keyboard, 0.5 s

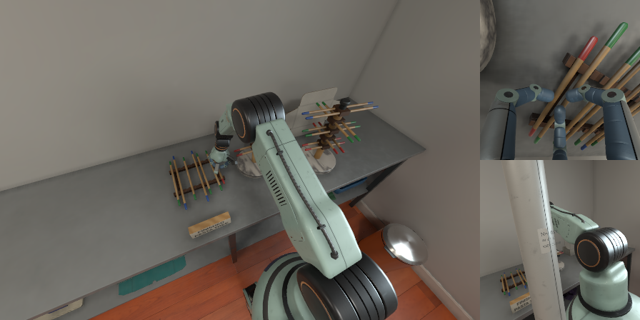R -116 738 554, -20 98 -8, -90 -21 -38, 21, tips 0 -19 133, 16 9 133, -16 9 133. Base. Head -22 50. Camera 766, 0 77 64, 100 0 0

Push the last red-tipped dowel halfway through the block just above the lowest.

> a3 f13 s1 x2 thumb 0 2 0 index -1 -1 0 middle 3 -1 0
